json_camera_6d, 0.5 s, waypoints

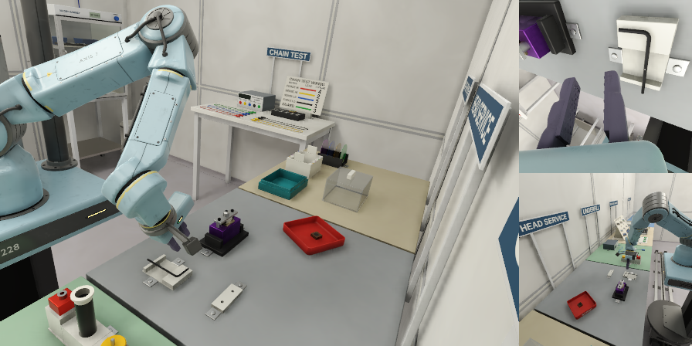R -177 151 654, 15 66 74, -42 72 -55, 26. Camera 498, 10 -91 -39
{"arm": {"position": [-0.177, 0.151, 0.654], "rotation": [0.895, 0.227, -0.385, -0.420, 0.720, -0.552], "gripper": 0.026}}

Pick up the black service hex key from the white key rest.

{"arm": {"position": [-0.207, 0.198, 0.632], "rotation": [0.828, 0.296, -0.477, -0.529, 0.697, -0.484], "gripper": 0.026}}
